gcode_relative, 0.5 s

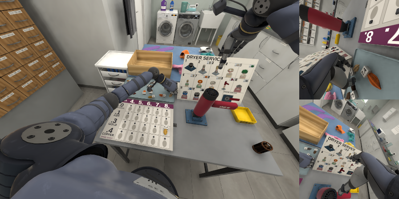R 622 -47 341, 0 0 -100, 100 0 0, 96, tips 15 -12 123, 21 106 124, 4 106 125, -13 107 122, -28 104 102. L 668 132 24, 50 -14 -86, 17 98 -6, 23, tips 15 -20 124, 15 -74 125, 7 -43 74, -10 -40 66, -21 -39 59. Base. Head 27 49. Camera 120 36 548, 58 30 -75, 46 -89 0

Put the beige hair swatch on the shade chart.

T2 G91 G1 X0.9 Y-0.5 Z-0.6 A0.0 B0.0 C0.0 S14.4
T2 M100 (thumb) 0.2 -5.5 0.0
T2 M100 (index) 0.1 8.6 0.1
